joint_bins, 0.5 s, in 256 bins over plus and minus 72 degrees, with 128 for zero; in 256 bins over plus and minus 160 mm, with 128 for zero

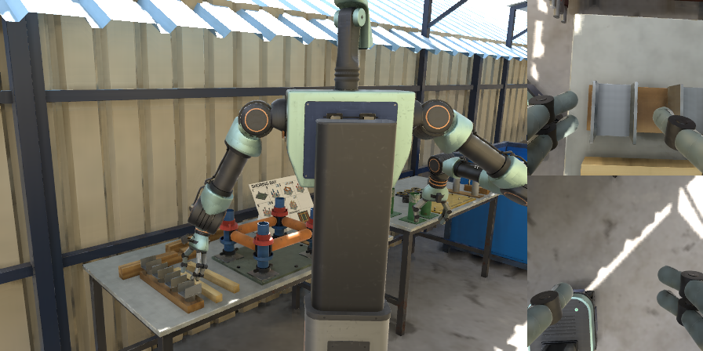R joints -14 57 122 47 -78 117, 420 -388 319, 29 0 -96, 0 -100 0, 73, tips 0 -46 145, 12 45 147, -12 45 147. L joints -1 27 79 9 -93 -141, 336 493 129, -26 29 -92, 74 67 0, 64, tips 0 42 145, 12 -40 146, -12 -40 146. Torso joints 873. Base. Camera -1142 191 827, 98 2 -22, 2 -100 1

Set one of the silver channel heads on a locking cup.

128 128 128 128 128 128 148 128 128 128 128 128 128 128 128 128 132 124 113 124 138 126 129 128 126 128 128 130 128 128 130 128 128 128 128 128
